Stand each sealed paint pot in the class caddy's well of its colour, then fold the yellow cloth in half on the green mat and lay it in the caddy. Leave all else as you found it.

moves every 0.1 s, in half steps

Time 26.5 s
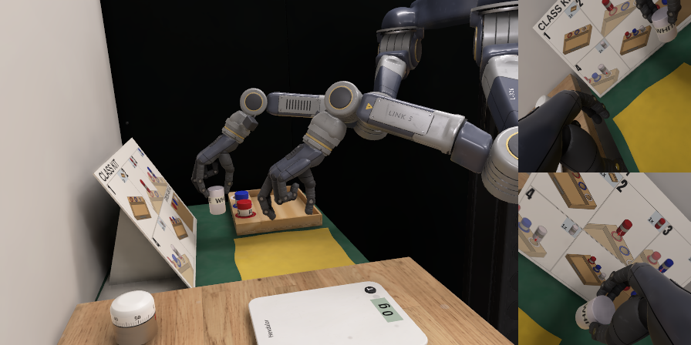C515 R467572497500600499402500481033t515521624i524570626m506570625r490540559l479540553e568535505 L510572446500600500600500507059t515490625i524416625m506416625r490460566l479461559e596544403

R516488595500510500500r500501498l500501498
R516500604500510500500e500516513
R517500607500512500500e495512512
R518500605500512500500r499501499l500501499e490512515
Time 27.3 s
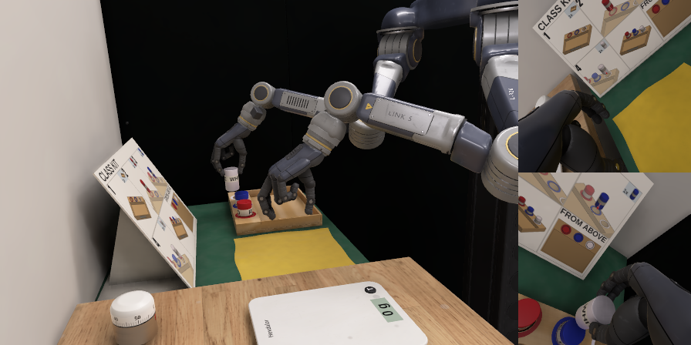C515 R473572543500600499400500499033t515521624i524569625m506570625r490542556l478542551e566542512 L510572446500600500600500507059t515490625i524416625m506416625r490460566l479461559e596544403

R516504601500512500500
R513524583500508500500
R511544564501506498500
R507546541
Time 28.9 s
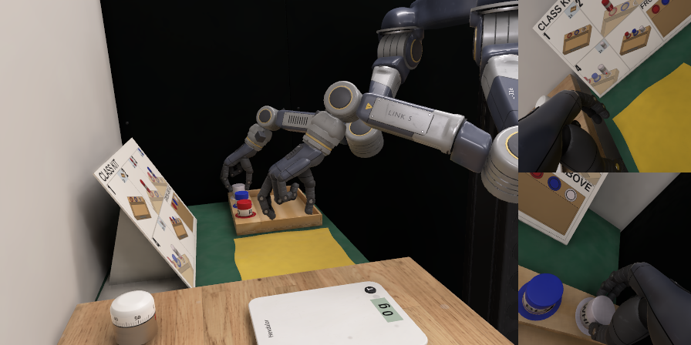C515 R476591560500600499400500505035t515520624i524570625m506570625r490543556l478542551e566550520 L510572446500600500600500507059t515490625i524416625m506416625r490460566l479461559e596544403

Rt500498500i500502500m500502500
Rt500497500i500503500m500503500
Rt500496500i500504500m500504500
Rt500492500i500510500m500509500r500500503l501498502
Rt500495500i500508500r500499504l500499503
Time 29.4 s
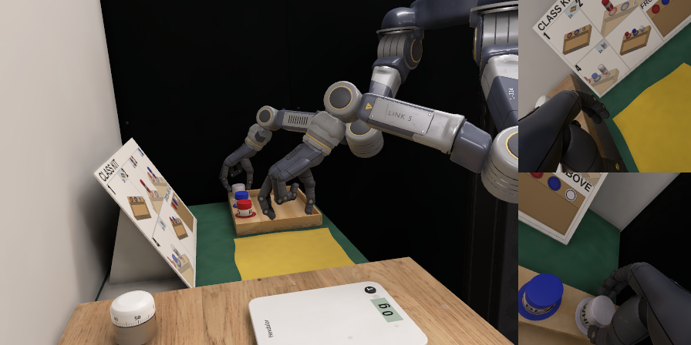C515 R476591560500600499400500505046t515515624i524576625m506576625r490543557l478541551e566550520 L510572446500600500600500507059t515490625i524416625m506416625r490460566l479461559e596544403

Rr500498507l501498506
Rr500499504l500499504
R502496501r500501503l500500502
R503484503r500500502l500500502 L502500501
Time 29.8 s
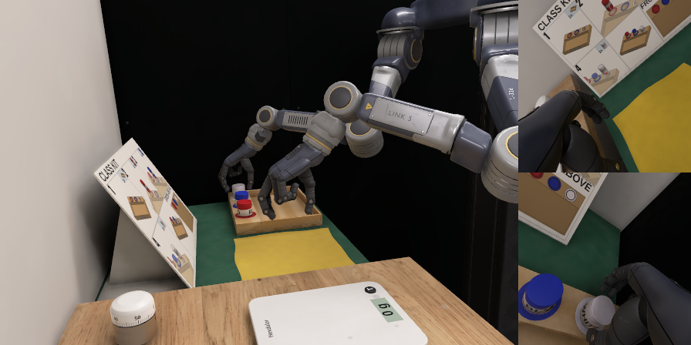C515 R476591560500600499400500505054t515512624i524581625m506581625r490541563l478540557e566550520 L510572446500600500600500507059t515490625i524416625m506416625r490460566l479461559e596544403

R503468500t500497500i500503500m500503500r500500502l501499503 L502502501500502500500
R506450490500498500500 L503504503500504500500
R512440476500496500500r500499501e495478478 L503506503500504500500
R524460447500490500500r500499501e519488472 L502508501500506500500
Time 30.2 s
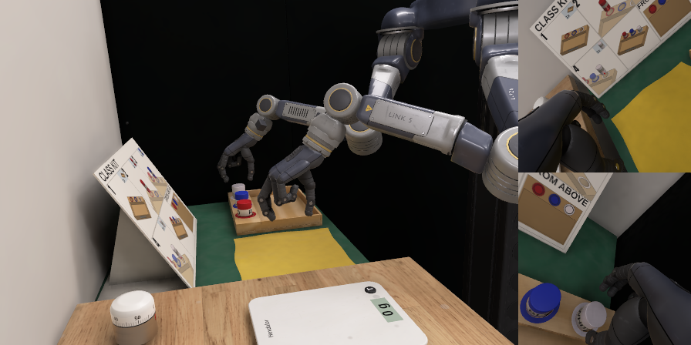C515 R477581558500600499400500503059t515510624i524584625m506584625r490541565l479539559e565547517 L510573447500600500600500505059t515490625i524416625m506416625r490460566l479461559e597544403

R535486422500484500500e545506472 L503512500500508500500
R540500410500482500500e558514476 L504514501500510500500
R538500409500482500500e558512479 L503516503499512502500
R538500409500482500500e557510483 L502518504499512502500
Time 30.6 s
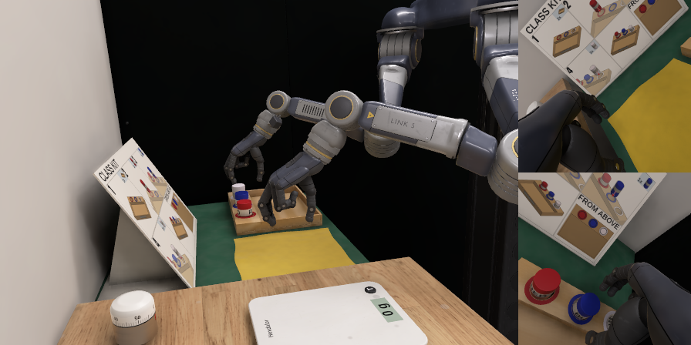C515 R485579539499600500400499490059t515509624i524584625m506584625r490540566l479539560e577549512 L510576446500600499600500497059t515490625i524416625m506416625r490460566l479461559e599545402

R540502410500482500500e554508486 L502520504502514501500
R539502412500482500500e552506489 L502524504502512501500
R537500411498482499500e548504491 L503528503500508500500
R538500409498482499500e545502491 L503530503
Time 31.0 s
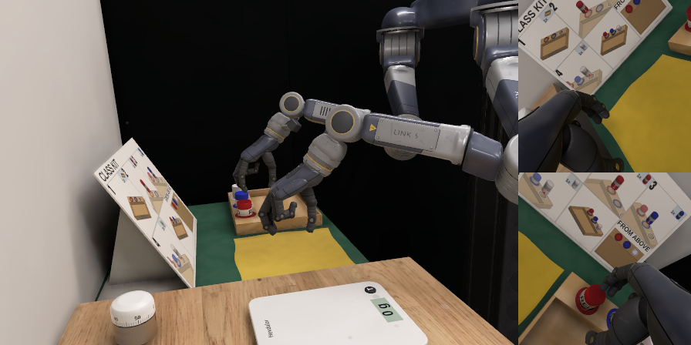C515 R493580518499600500403499476060t515509624i524584625m506584625r490540566l479539560e590551509 L510582447500600500599500488059t515490625i524416625m506416625r490460566l479461559e602546403

R539502412500482500500e543502492 L500532503
R537504413500480500500e538502496 L502528504
R535510419499480502500e531502500 L502524501
R526532438499486502500 L502520501
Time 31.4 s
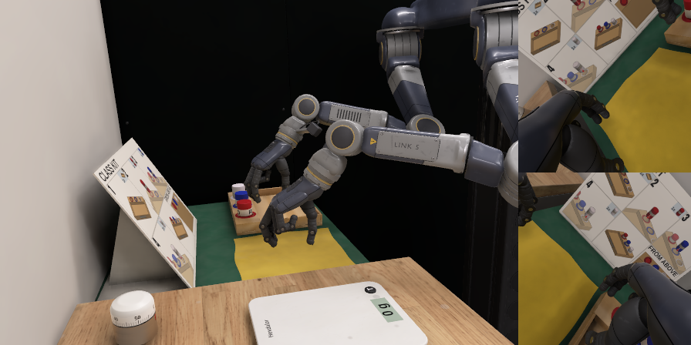C515 R501581499499600500407499462060t515509624i524584625m506584625r490540566l479539560e599551509 L510589447500600500599500488059t515490625i524416625m506416625r490460566l479461559e603549404

R518554460 L503516503
R510552482 L502510501
R503536497 L500506503
R500518503
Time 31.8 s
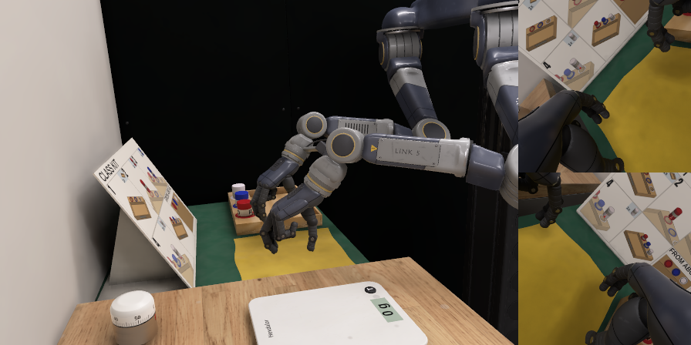C515 R504591493499600500408499460060t515509624i524584625m506584625r490540566l479539560e603555512 L510592447500600500599500488059t515490625i524416625m506416625r490460566l479461559e604550405

L503500503
hold
hold
hold
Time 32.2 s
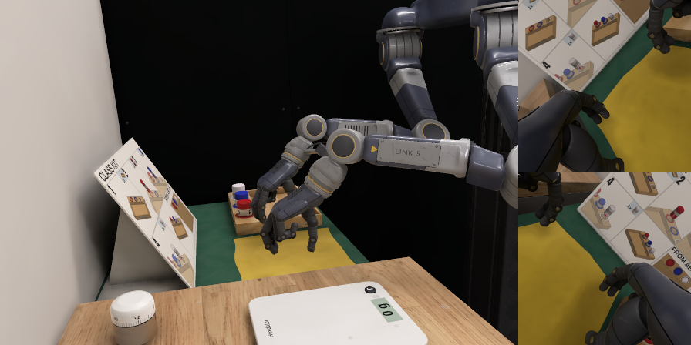C515 R504592493499600500408499460060t515509624i524584625m506584625r490540566l479539560e603555513 L510592447500600500599500488059t515490625i524416625m506416625r490460566l479461559e604550405

L500498503
hold
hold
hold
Re493506508
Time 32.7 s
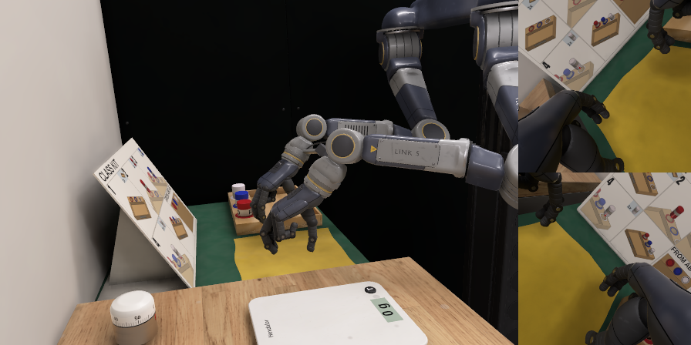C515 R504592493499600500408499460060t515509624i524584625m506584625r490540566l479539560e603555513 L510592447500600500599500488059t515490625i524416625m506416625r490460566l479461559e604550405

R500498503e488524529
Re482534548
Re481534552
R503500503e480530551
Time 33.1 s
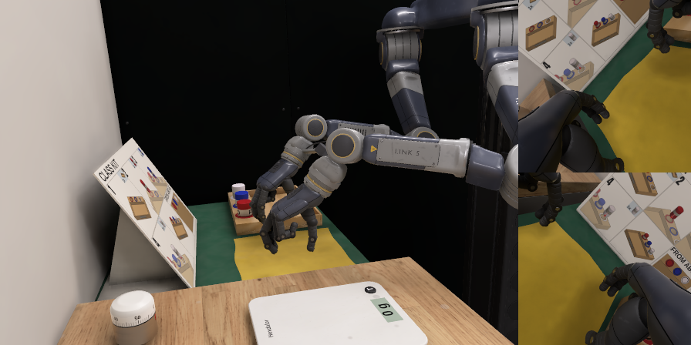C515 R503592493499600500408499460060t515509624i524584625m506584625r490540566l479539560e600561522 L510592447500600500599500488059t515490625i524416625m506416625r490460566l479461559e604550405

Re478526547
Re478520544
Re479516540
Re479514537
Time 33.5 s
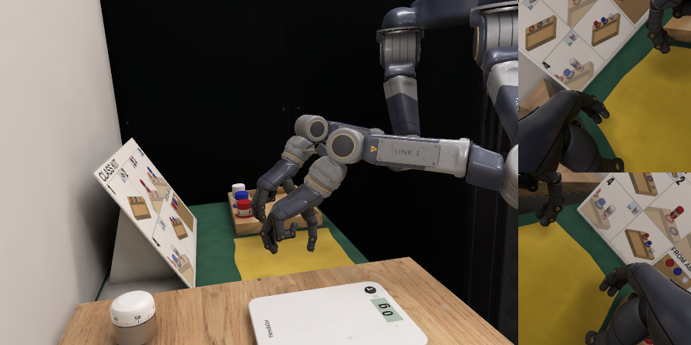C515 R503592493499600500408499460060t515509624i524584625m506584625r490540566l479539560e596566532 L510592447500600500599500488059t515490625i524416625m506416625r490460566l479461559e604550405

Re479512534
R502498501e480508533
Re481506531
Re481506528
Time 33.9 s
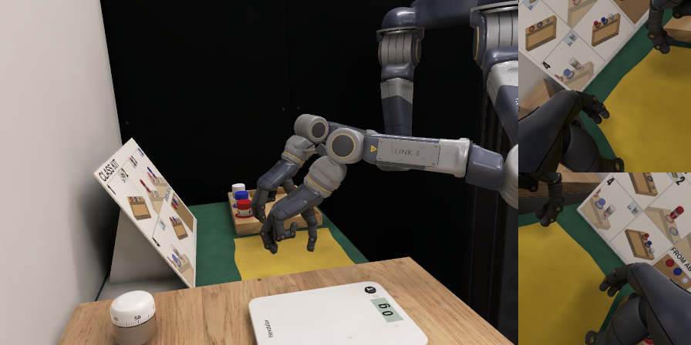C515 R503592493499600500408499461060t515509624i524584625m506584625r490540566l479539560e592569539 L510592447500600500599500488059t515490625i524416625m506416625r490460566l479461559e604550405

R503500503e482504527
Re481502526
Re482502524
hold
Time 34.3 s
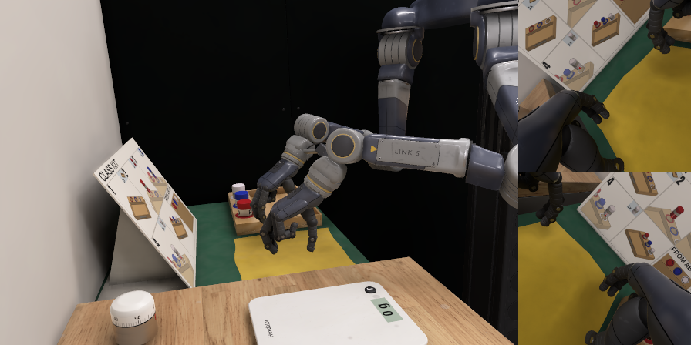C515 R504592493499600500408499461060t515509624i524584625m506584625r490540566l479539560e588570546 L510592447500600500599500488059t515490625i524416625m506416625r490460566l479461559e604550405

hold
R502500501 L502502501
R502514501498500499500 L503514503
R503530500 L503530503
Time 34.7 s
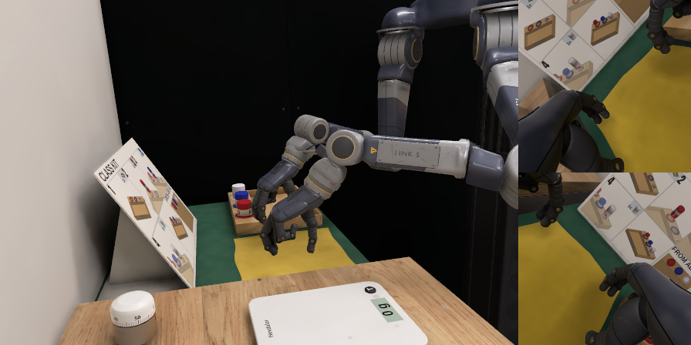C515 R504594493499600499408499460060t515509624i524584625m506584625r490540566l479539560e588570546 L510593447500600500599500488059t515490625i524416625m506416625r490460566l479461559e605550406

R502542501 L502542504
R503546500 L502548504500500503500
R502538501 L503538503
R502524501 L503524500e502502501
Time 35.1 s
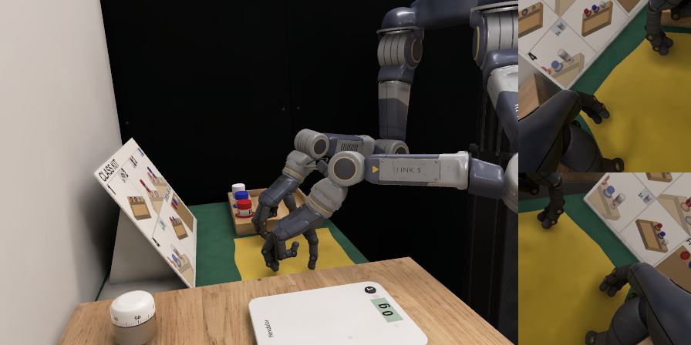C515 R504603493500600499408499461060t515509624i524584625m506584625r490540566l479539560e590570548 L510603447499600500599501488059t515490625i524416625m506416625r490460566l479461559e607554409

R503512503500500500500 L502512501e497496497
Le496498499
hold
hold
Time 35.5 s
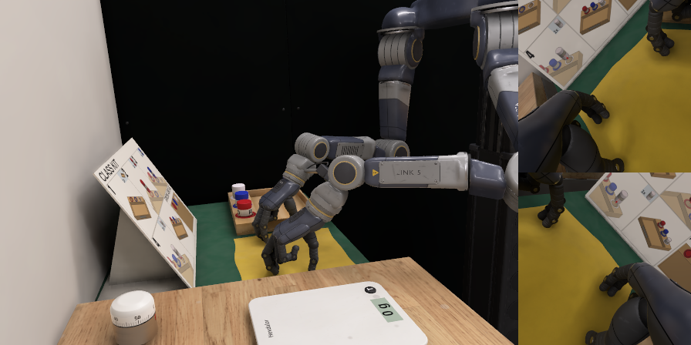C515 R504604493500600499408499461060t515509624i524584625m506584625r490540566l479539560e590570548 L510604447499600500599501488060t515491625i524416625m506416625r490460566l479461559e607553408

R500500500
R500502500
R502502501
Lt499500500
Rm500501500
hold
Rm501502500 Lt500500499
Rt500501500
Rt500505500i500496500m500496500 Lt500496500i500504500m500504500
Ri500495500 Lt500494500i500505500m500505500
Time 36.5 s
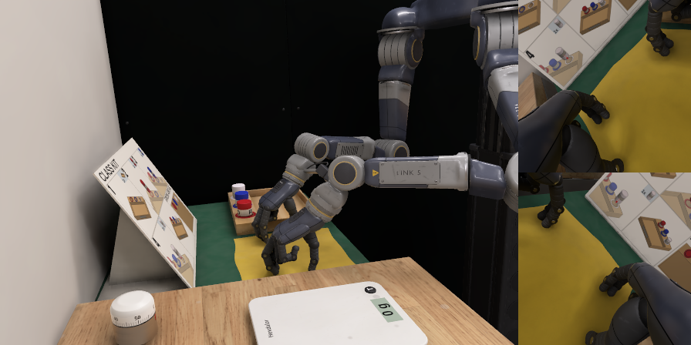C515 R504605493500600499408500461058t515510624i524582625m506583625r490540566l479539560e590570548 L510604447499600500599501488058t515491624i524418625m506417625r490460566l479461559e607553408

Rt500505500i500495500m500495500 Li500505500
Rt500505500i500495500m500495500 Li500505500m500505500
Ri500495500m500495500 Lt500494500i500505500m500505500
Ri500495500m500495500 Li500505500m500505500
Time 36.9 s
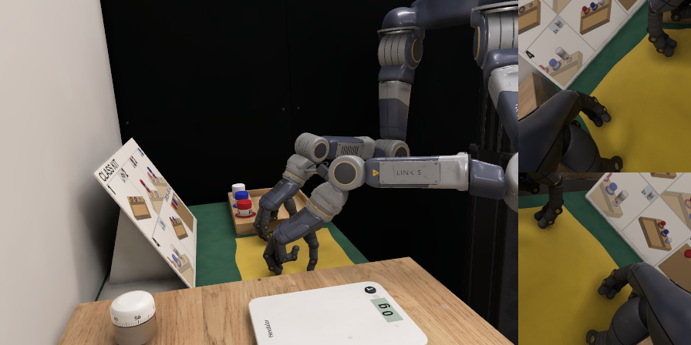C515 R504605493500600499408499460051t515511624i524575625m506578625r490540566l479539560e590570548 L510604447499600500599501488049t515487624i524424626m506422625r490460566l479461559e607553408

Rt500505500i500495500m500495500 Lt500495500i500505500m500505500
Rt500505500i500495500m500495500 Lt500495500i500505500m500505500
Rt500505500i500495500m500495500 Lt500495500i500505500m500505500
Rt501506500i500495500m500494500 Lt500495500i500506500m500505500
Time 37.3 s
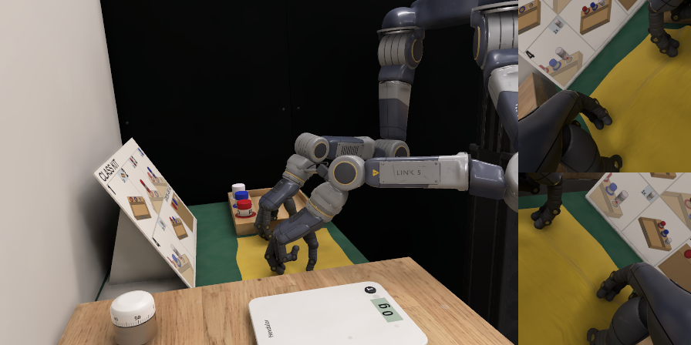C515 R504604493500600499408499460043t514513625i524569625m507574626r490540566l479539560e590570548 L510604447499600500599501488042t515486624i524430626m506427626r490460566l479461559e607553408

Ri500495500m500494500 Lt500494500i500506500m500506500
Rt500506500i500495500m500494500 Li500506500m500506500
Rt500506500i500494500m500494500 Lt500494500i500506500m500506500
Rt500506500i500494500m500493499 Lt500494500i500506500m500506500
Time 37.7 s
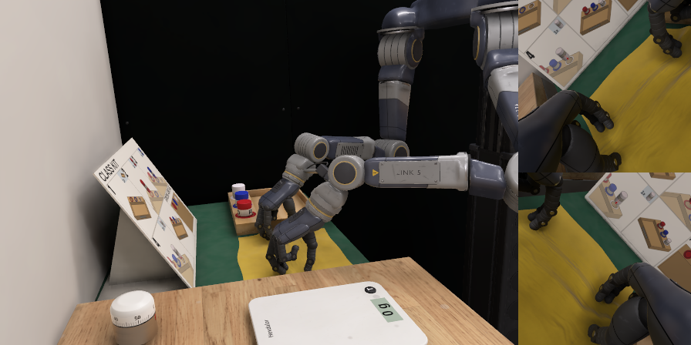C515 R504604493499600499408499460033t515519625i524563626m507570626r490540566l479539560e590570548 L510604447499600500599501488033t515482625i524437626m507432626r490460566l479461559e607553408

Rt500506500i500494500m499493499 Lt500494500i500506500m500507499
Rt500506500i500494500m499493499 Lt500494500i500506500m500502499
Rt500507500i500494500m500494500 Lt500494500i500507500
Rt500508500i500494500m500495500 Lt500494500i500507499
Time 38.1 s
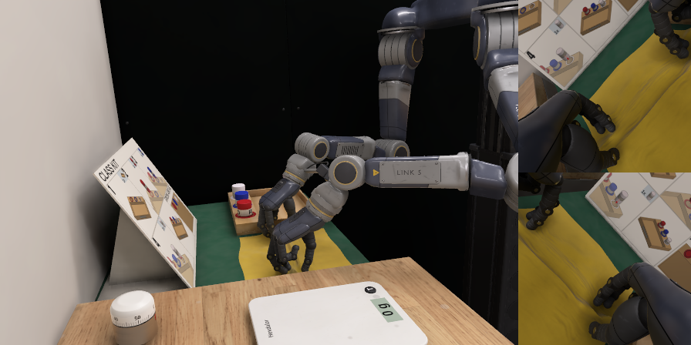C515 R504604493500600499408500460022t515522625i524555626m506561626r490540566l479539560e590570548 L510604447498600500599502488022t515476625i524442627m507434625r490460566l479461559e607553408

Rt500509500i500494500m500495500 Lt500494500i500509499
Rt500504499i499493499m500494500 Lt500494500i499509499
Ri499494499m500495500 Lt500493500i499508498
Rm500494500 Lt500492499i499506498
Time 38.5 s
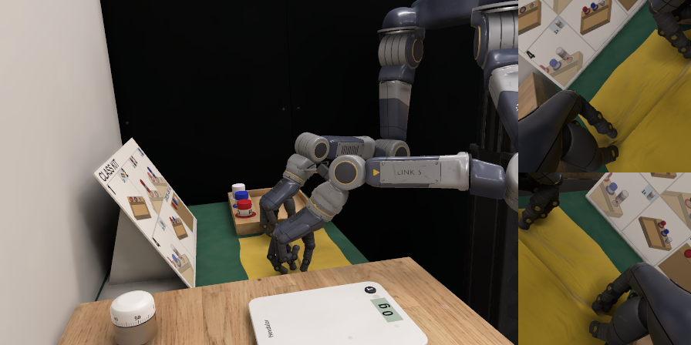C515 R504604493500600499408500460014t515522625i523548625m506555626r490540566l479539560e590570548 L510604447499600500599501488014t514473625i523453625m507434625r490460566l479461559e607553408

Rm500494499 Lm500502499
Rm500494500 Lt501486496i499503499m499506498r500500499l500500499
Rm500494500 Lt502480494i498505498m499508497r500500497l500500497
Rt501510499m500499499 Lt502481494i498506498m500508498l501500497
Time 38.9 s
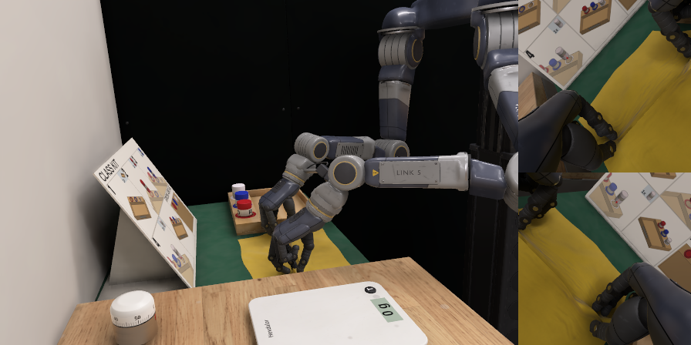C515 R504604493500600499408499460008t515524625i523547625m506548626r490540566l479539560e590570548 L510604447499600500599501488003t514466624i523455624m506441623r491460564l479461558e607553408

Rt501516497i499497499m499497497r500500498l500501498 Lm500505499r500500497
Rt502521495i498493498m499494496r500500497l501500497 Lt503484495r500500497l501499498
Rt502519494i498493497r500500497l501500497 Lm500502500l500500498
Rt501516495i498493497m500494497r500500497l501500497 Lr500500497l500500498
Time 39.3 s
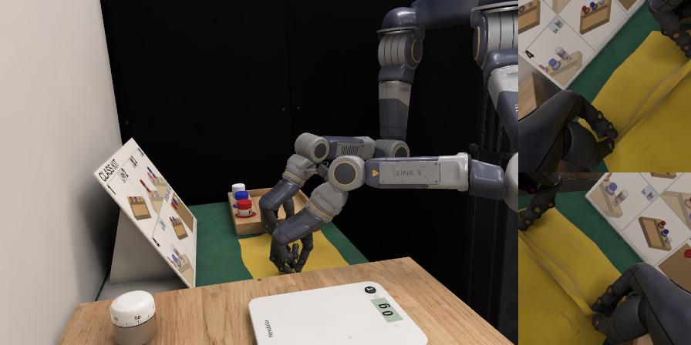C515 R504605493500600499408499461000t515532624i523545624m506546624r490540563l479539557e590570548 L510605447499600500599501488000t514462623i524453625m506444623r491460561l479461555e607553408

Rt501517495m499494497r500500497 Lt503486495m500502499l500500498
Rr500500497l500500498 Lr499500497l500499498
Rt502518494m499493497r500500497l500500498 L502500501r499499498l500499498
Rt502518495l500500498 Lm500501500
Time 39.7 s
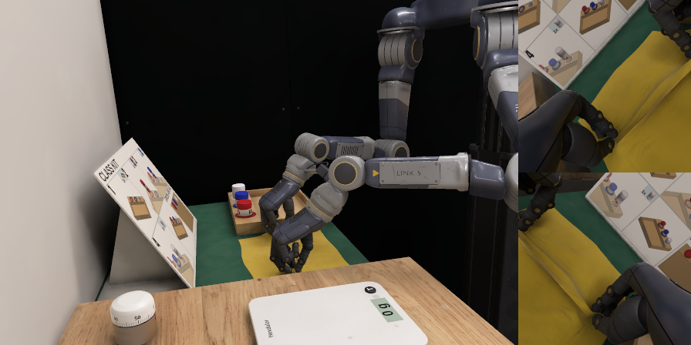C515 R504605493500600499408499461000t515532624i524544624m507546624r490540559l479539554e590570548 L510605447499600500599501488000t514461623i524453625m506445622r490460558l479460552e607553408

R500500503r500501498l500501498 L502498501r500499499l500499499
R503492500r500501498 L502492504r500499499l500499499
R503484497501500498500t502518494l500501499 L501482508498500499500
R504472495r499501499l500501499 L502472510r500499499
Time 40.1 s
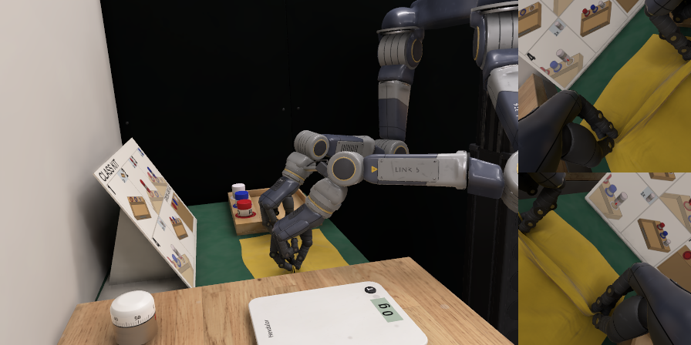C515 R504602492501600500408500461000t515533624i524545624m507546624r490541557l479540552e589570547 L510602448500600500599500488000t514460623i525452625m506445623r490459557l478459551e606553408

R507464498t502518494 L505464507r500499499
R507454501r500501499l500501499 L507454504r500498499
R509448502r500502499 L509448502
R506454502 L507456501
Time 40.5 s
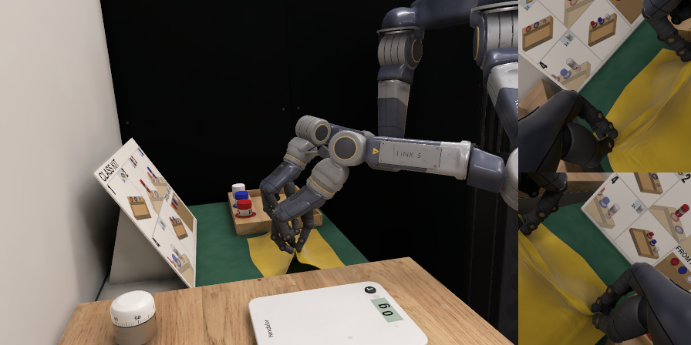C515 R505592492500600500408500461000t515533624i524545624m507546624r490543556l478541551e588570546 L511592449499600500599501488000t514460623i525452625m506445623r490457556l478459551e605551406

R504466501 L506468502
R503482503 L503484503
L500494503
hold
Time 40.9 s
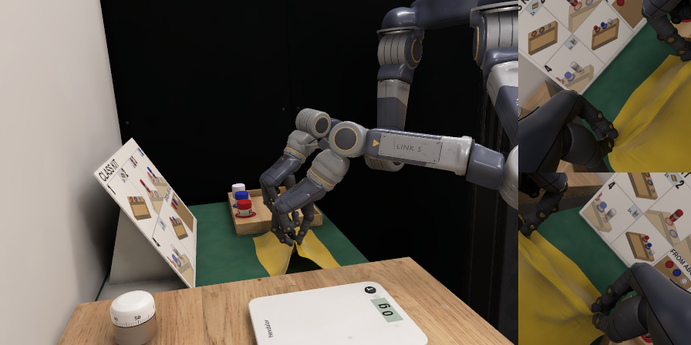C515 R506589492500600500408500460000t515533624i524545624m507546624r490543556l478541551e587569545 L512589449500600500599500488000t514460623i525452625m506445623r490457556l478459551e605550405

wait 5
L502500504
hold
hold
L502498501
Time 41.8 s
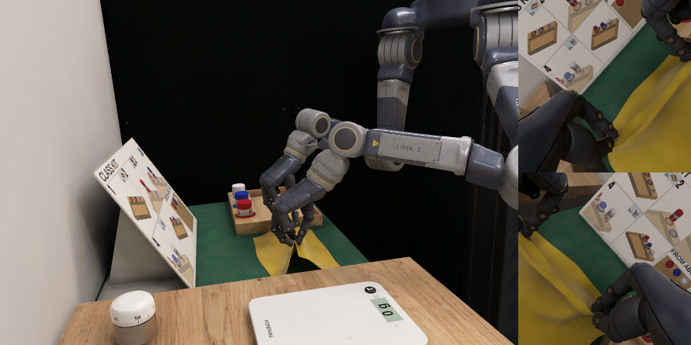C515 R506589492500600500408500460000t515533624i524545624m507546624r490543556l478541551e587569545 L512589449500600500599500488000t514460623i525452625m506445623r490457556l478459551e604550406

R506492502 L506492502
R515482505 L514480502
R527466505 L526466504e508490488
R539452507 L539452507
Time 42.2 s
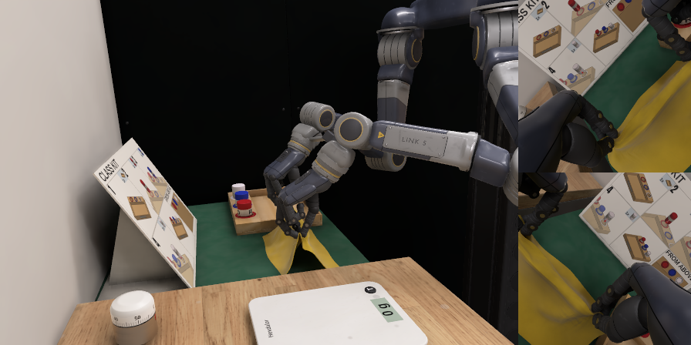C515 R509584492500600500408500461000t515533624i524545624m507546624r490543556l478541551e587569545 L515584449499600500599501488000t514460623i525452625m506445623r490457556l478459551e606549404

R544442507 L546442508
R546440508 L546440508
R532456506499500502500 L532456506500500500500
R506484502499500504500 L504482501500500503500
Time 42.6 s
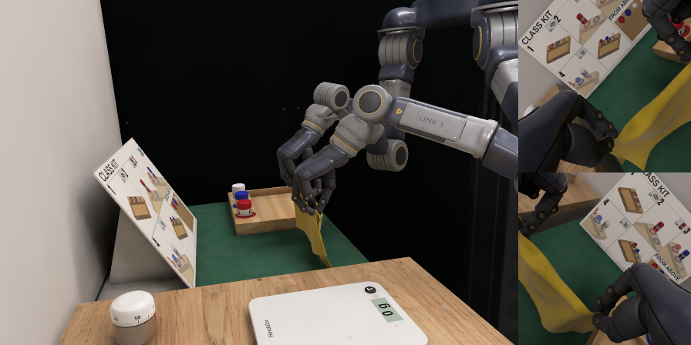C515 R517573493499600499408499461000t515533624i524545624m507546624r490543556l478541551e588569545 L523573450498600500599502488000t514460623i525453625m506445623r490457556l478459551e609548402

R482508500500500506500 L482508500500500506500
R466526497499500507500 L467526498499502507500
R459534496499500507500 L460534497498502509500e492506506
R456538496498500509500 L456538496498500509500e488506508
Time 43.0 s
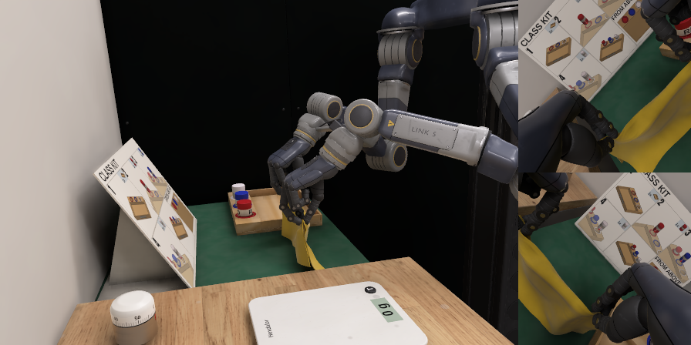C515 R509579492494600499408494460000t515533624i524545624m507546624r490543556l478541551e588570545 L515579449493600499599507488000t514460623i525453625m506445623r490457556l478459551e608549403

R451540495498500509500 L451540495498498509500e485508514
R451542495498500509500 L450540497499500510500e484510515
R451540495498500509500 L451538495499500510500e483510514
R454538495499500507500 L454538495499500507500e481508513
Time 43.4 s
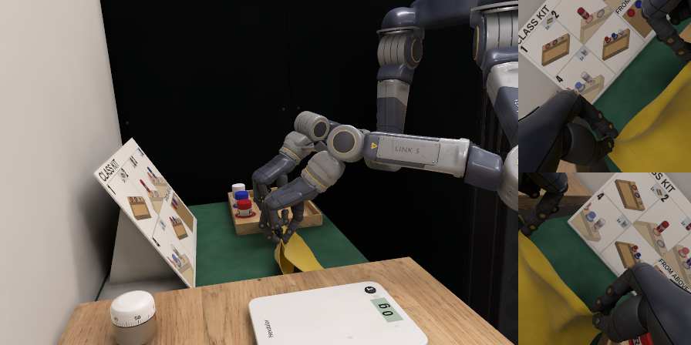C515 R497589491488599498409488461000t515533624i524545624m507546624r490543556l478541551e587569545 L503589448487599498598513488000t514460623i525453625m506445623r490457556l478459551e604551406

R457536495499500507500 L457538495500500506500e477504512
R459538496 L459538496499500504500e475502510
R460538497499500504500 L460536497499500504500e473502513
R460536497499500504500 L459536496499500504500e471500512
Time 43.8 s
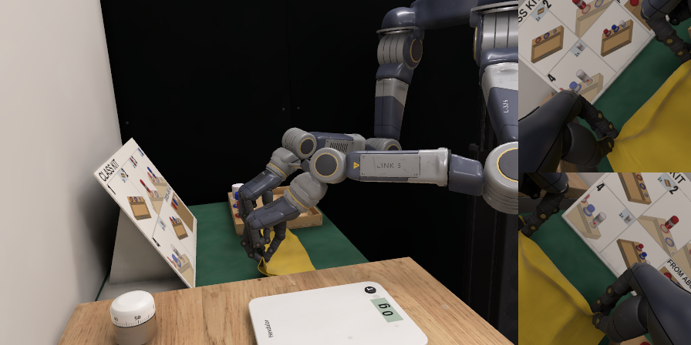C515 R488597489485599498409485460000t515533624i524545624m507546624r490543556l478541551e583568543 L493597446485599498598515488000t514460623i525453625m506445623r490457556l478459551e599551409

R466534497499500504500 L464534496499500504500e472498511
R471528497 L471526497
R480516499t502516495i498497499m498496498r500500501l500500501 L483514498t503490496i497506497m500500499r500500501
R490502502t501507498i500507501m499506500r500499502l501499503 L492502501t502499499i500496500m500495501r500501502l500501501
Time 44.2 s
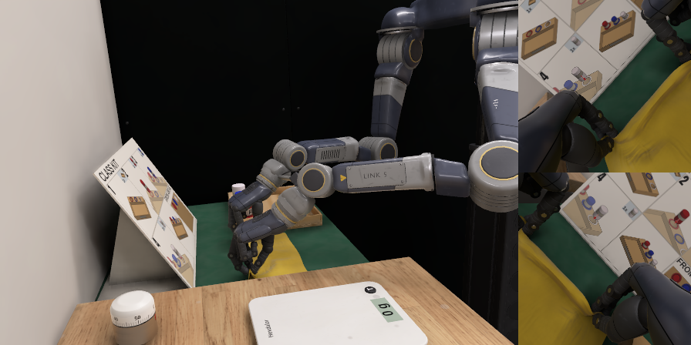C515 R481603488484599497409484461000t515533624i524546624m506546624r490543556l478541551e580567542 L488602445483599498598516487000t514460623i524452625m506443623r490457556l478459551e594551410

R496494502t500496500i502520503m501517501r500499505l501498507 L494498500t501510501i500484502m500490502r500501505l501502506
R496494502t500492500i500520501m500517500r500498505l500499504 L494496500t501515502i500481501m500489502r500502505l500502505
R494496500t500490501i500517500m500517501l500499502 L496496502t501515502l500501503
R494496500i499509499m499509501r500500502l500500502 L496494502t500507501i499492499r500500502l500500502
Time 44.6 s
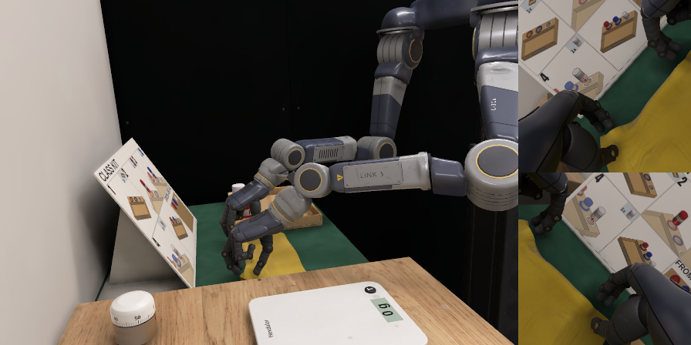C515 R480602488484599497410484461025t515527624i524567626m506566625r490541562l478540556e578566541 L486602445483599498598516488026t515474624i524433626m506432625r490459562l478461556e592550411

R499494502i500503499r500500502 L497492500500498500500r500500502
R502490504501502496500m500501500r500500502 L503488500500498497500i500499500l501500502
R505482507502502489500r500500502l501500502 L505482497501498490500r500500502
R505472510503504484500r500500502 L507474492502496483500r500500502l500500502
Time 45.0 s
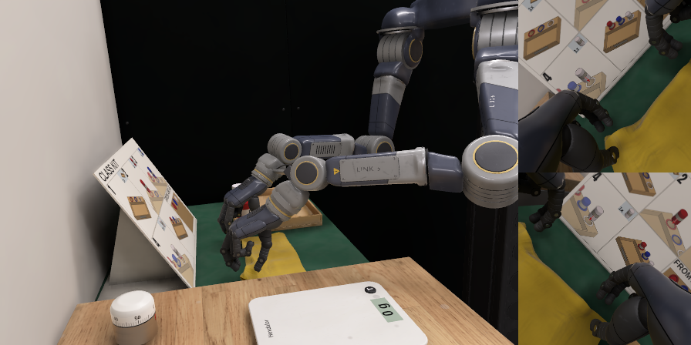C515 R480599489489599499408490462028t515525625i524568625m506568625r490541564l479539559e577565540 L486599444489599498599511489028t515475625i524431626m506431625r490459564l479461558e590548410

R505470512504504480500 L507470492503496479500
R504468514503504479500r500499501 L508468494501496477500r500501501l500500501
R504472511503504481500r500499501 L508472494500496482500r500501501
R503480508503504487500 L507480498500496487500
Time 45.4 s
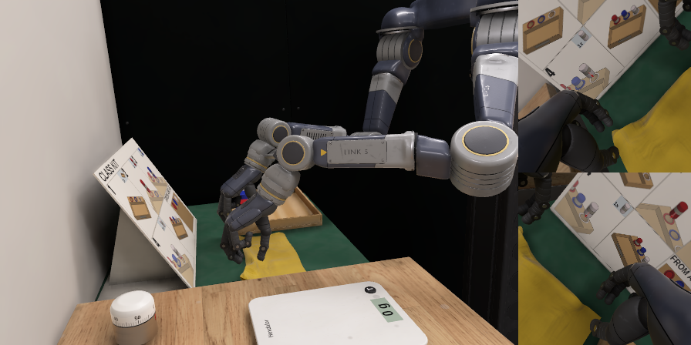C515 R481593491504600501407504465028t515525625i524568625m506568625r490540566l479539560e571561536 L488593443503600499600497493028t515475625i524432626m506431625r490460566l478461560e584542407

R503488505502502491500 L506486500501498493500
hold
L502498501
hold
hold
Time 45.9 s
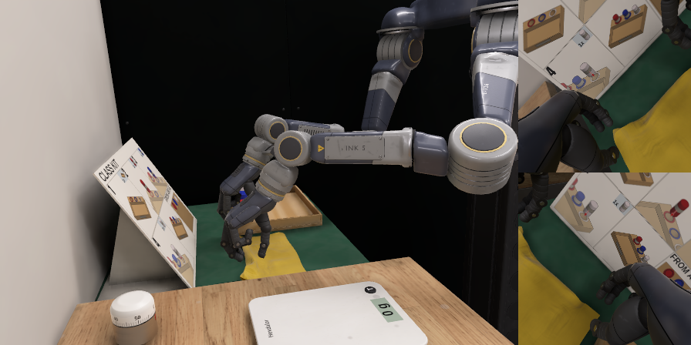C515 R482592491507600502407507465028t515525625i524568625m506568625r490540566l479539560e569560535 L489592442506600500600494493028t515475625i524432626m506431625r490460566l478461560e583541407

L515504505t500494500i500506500m500505500e508500494
L530510508500504503500
L549516510501506508500t500495500i500506500m500505500
L561522512501506508500t500498499i499502499m500501499
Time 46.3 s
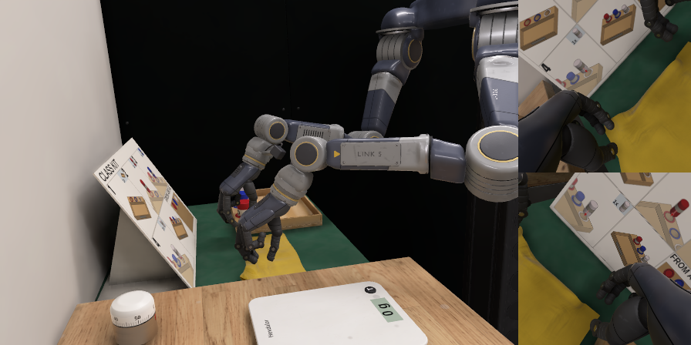C515 R481592491506600502407507465028t515525625i524568625m506568625r490540566l479539560e569560535 L496595444502600500600498490017t515469625i524438626m506437625r490460566l478461560e590544406

R503498503 L549530510500506506500t501493498i499505499m500503499r500500499l500500499
L530536508500504503500t500498500i500502500m500501500r499500500l501500500
L513534506t500493498i500504499m500503499r500500499l501500499
L503526503t501489497i499505498m500506498r500500497l501500497
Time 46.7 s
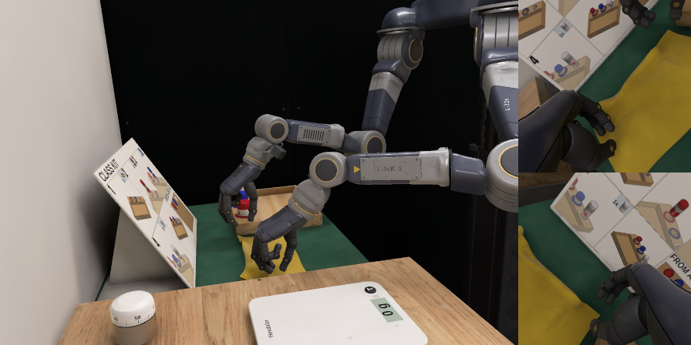C515 R482592492506600502407507465028t515525625i524568625m506568625r490540566l479539560e569560535 L502603445500600500599500488007t515463623i524442625m506439624r490460565l479461559e598550407

L493514502t500503501i500498501m500500501r500500501l500500501e489496501
L486506501l500500501e480490499
L480500499r500500502
L477498496i500497500
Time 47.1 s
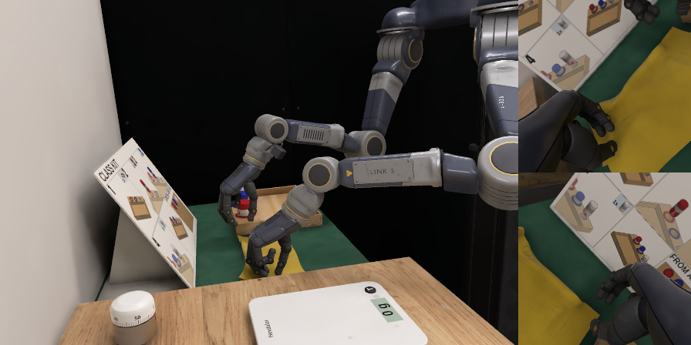C515 R482592492506600502407507465028t515525625i524568625m506568625r490540566l479539560e569560535 L498604445500600500599500488012t516467624i523440626m506439625r490460566l479461559e595549407

L476500498
L477500499t499501500
L477500499t499501500i501498500
L476500498i501500500m500498501
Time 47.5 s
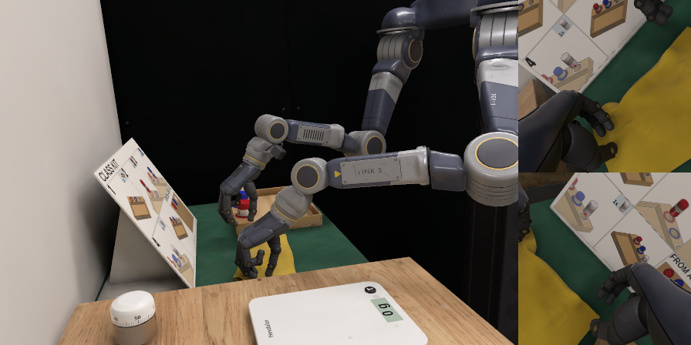C515 R482592492506600502407507465028t515525625i524568625m506568625r490540566l479539560e569560535 L492604444500600500599500488015t515469625i524438625m506440625r490460566l479461559e590547408

L479500497
L480498499
Lt500499500
Lt500498500
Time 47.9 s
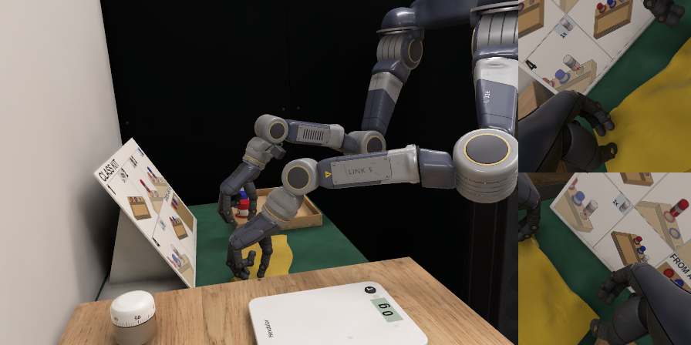C515 R481592492506600502407507465028t515525625i524568625m506568625r490540566l479539560e569560535 L489604443500600500599500488015t515469625i524439625m506439626r490460566l479461559e587545409

hold
hold
L502500501
L502498501
L502484501m501499500
